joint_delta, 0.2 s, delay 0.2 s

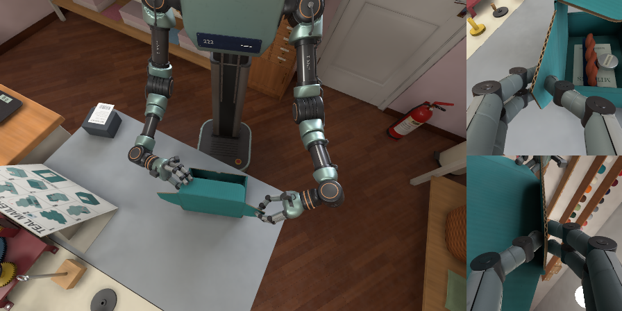R joints 15 7 69 115 -68 -129, 596 -93 215, 44 87 25, -49 0 87, 0, tips 0 -9 145, 12 9 147, -12 8 147. L joints 42 13 53 68 -88 -8, 665 167 187, 20 -83 -53, -97 -9 -23, 0, tips 0 7 145, 12 -8 146, -12 -8 147. Torso joints 771. Base. Camera 820 40 914, -44 2 -90, -8 99 7

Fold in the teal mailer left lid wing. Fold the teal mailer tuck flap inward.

R446570707347556989507t500495500i500505499m500505499 L501501496501502498500t500484492i500512494m500515492 B500500500
